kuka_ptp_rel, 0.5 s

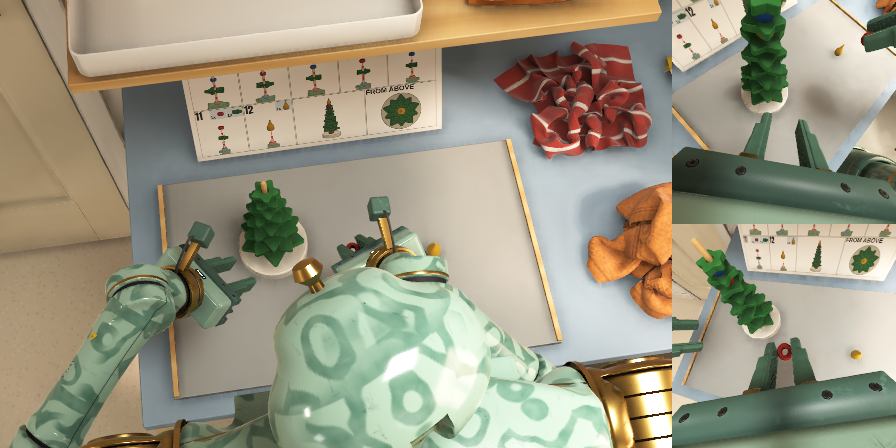R joints 11 9 -44 130 31 -111 59, 385 -28 191, 59 25 -77, 39 -92 0, 19. L joints 7 39 -26 127 68 -79 9, 383 139 156, 37 -53 -76, -82 -57 -1, 32. Torso joints 387. Base. Camera -66 71 1333, 39 -6 -92, -15 -99 0

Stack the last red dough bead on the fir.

R: PTP_REL {A1 13.63, A2 -16.04, A3 1.05, A4 -12.37, A5 5.08, A6 -11.44, A7 3.28}
R: GRIP(17.4)
L: PTP_REL {A1 -0.13, A2 -0.17, A3 -0.06, A4 -0.06, A5 -0.42, A6 0.17, A7 0.10}
